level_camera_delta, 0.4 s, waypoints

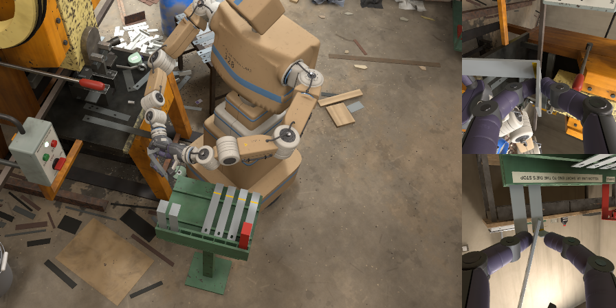R -170 1517 931, 24 23 -94, 97 -12 21, 11, tips 0 -15 145, 0 13 146. L -206 1352 926, -84 38 39, -42 -91 0, 0, tips 0 7 145, 0 -5 145. Base. Camera 1655, 4 83 56, 100 -5 0

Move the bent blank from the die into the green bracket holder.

R448507602513533519531t500485500i500516500 L559506459490447512500t500474483i500538471
